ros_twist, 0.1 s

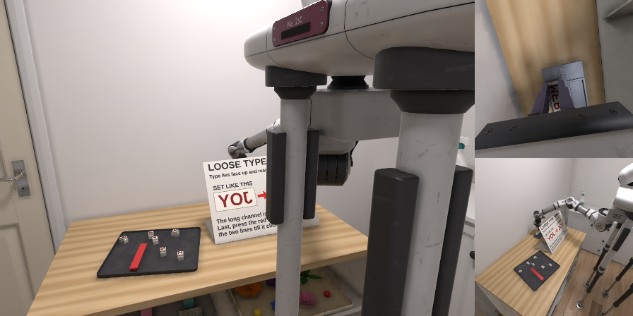R 870 -25 847, 1 -21 -98, -100 -1 0, 18. Base. Camera -359 401 1358, 93 -29 -25, -30 -95 -3

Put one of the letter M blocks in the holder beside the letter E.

twist: {linear: {x: -0.003, y: -0.001, z: -0.004}, angular: {x: 0.00, y: 0.00, z: 0.00}}
gripper: {position: 0.033}
cmd_vel: {linear: {x: 0.000, y: 0.000}, angular: {z: 0.00}}
